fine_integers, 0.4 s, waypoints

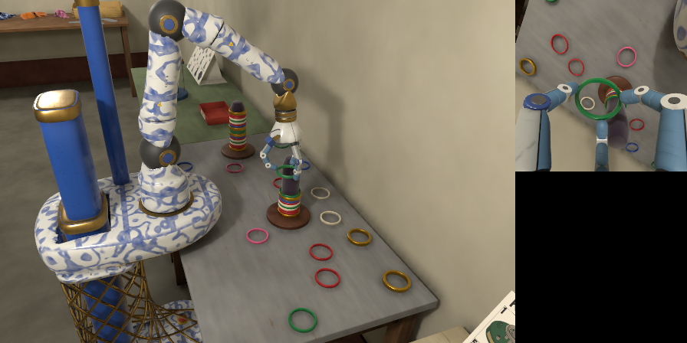R 404 -87 244, 3 -15 -99, -16 98 -15, 62, tips 0 -46 149, 30 20 134, -29 19 133. Base. Camera -9 -990 837, 29 80 -52, 95 -33 2
40428,-8695,24399,-2472,31066,-2341,6171,0,-4608,14927,3018,1962,13384,-2908,1855,13349,0,0,0

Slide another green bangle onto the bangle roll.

44685,-1279,26399,-2552,31039,-2203,4745,0,-3640,14802,2606,1540,13174,-2507,1546,13205,38,1,0
